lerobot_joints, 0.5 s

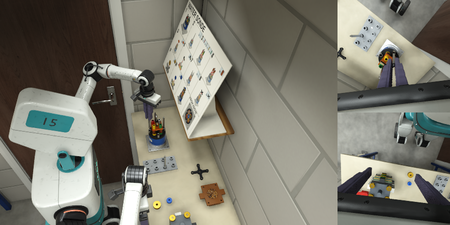R joints 139 52 -100 124 -49 97 -108, 295 -195 262, 0 0 -100, 0 100 0, 128. L joints 133 57 -113 101 -66 99 -96, 426 312 230, 0 0 -100, -68 73 0, 9. Torso joints 341. Base. Camera 280 -642 1254, 18 67 -72, 97 -25 1
{"right_j1.pos": 139.0, "right_j2.pos": 51.6, "right_j3.pos": -100.4, "right_j4.pos": 123.8, "right_j5.pos": -49.2, "right_j6.pos": 97.1, "right_j7.pos": -108.0, "right_grip.pos": 100, "left_j1.pos": 132.5, "left_j2.pos": 57.0, "left_j3.pos": -113.4, "left_j4.pos": 100.9, "left_j5.pos": -66.0, "left_j6.pos": 99.0, "left_j7.pos": -96.3, "left_grip.pos": 7, "t1.pos": 341.2, "forward.pos": 0.0, "left.pos": 0.0, "turn_left.pos": 0.0}

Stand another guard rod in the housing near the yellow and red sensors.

{"right_j1.pos": 139.0, "right_j2.pos": 51.6, "right_j3.pos": -100.4, "right_j4.pos": 123.8, "right_j5.pos": -49.2, "right_j6.pos": 97.1, "right_j7.pos": -108.0, "right_grip.pos": 100, "left_j1.pos": 130.1, "left_j2.pos": 58.3, "left_j3.pos": -114.1, "left_j4.pos": 103.4, "left_j5.pos": -68.1, "left_j6.pos": 96.2, "left_j7.pos": -95.4, "left_grip.pos": 0, "t1.pos": 341.2, "forward.pos": 0.0, "left.pos": 0.0, "turn_left.pos": 0.0}
